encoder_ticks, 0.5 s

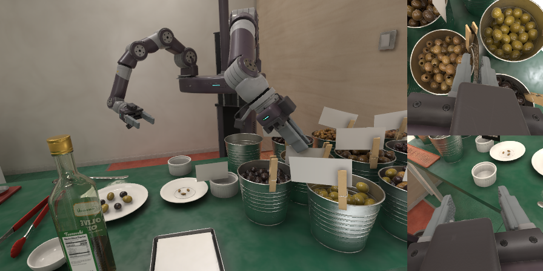R joints 17 51 48 57 -112 -78 24, 467 -100 168, 2 94 -34, 100 -3 -1, 68. L joints 25 72 0 57 131 -57 -83, 511 557 184, -20 60 -77, 98 10 -18, 16. Torso joints 765. Camera 1052 690 376, -75 -60 -29, -61 79 -7
2241,2632,2591,2694,772,1160,2325,68,2336,2870,2049,2693,3538,1403,1103,16,765

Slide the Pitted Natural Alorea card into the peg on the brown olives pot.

2241,2632,2591,2694,772,1160,2325,68,2330,2934,2024,2616,3560,1343,1101,16,765
